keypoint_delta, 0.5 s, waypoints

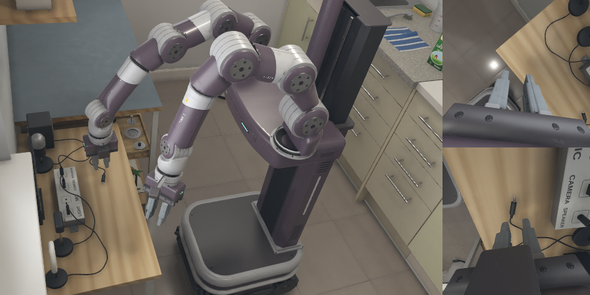R -210 1129 1049, -2 100 8, -91 1 -41, 23. L -17 1034 790, -14 96 -25, -87 0 49, 27. Base. Camera 1806, 11 69 72, 99 -15 0

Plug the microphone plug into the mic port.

R504542531513496413506495442 L500500500 B500500500
